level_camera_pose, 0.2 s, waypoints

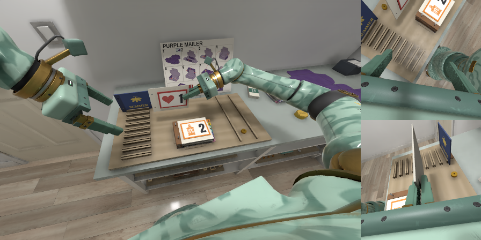R 21 331 396, -89 43 -17, -16 7 99, 4. L -183 239 210, 40 88 24, 51 0 -86, 110. Base. Head -21 51. Camera 505, 0 78 63, 100 0 0
R505583349411543483484507599004 L454560303540588524551500414110 B500500500 E500500

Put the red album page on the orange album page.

R511585346413542473487535593000
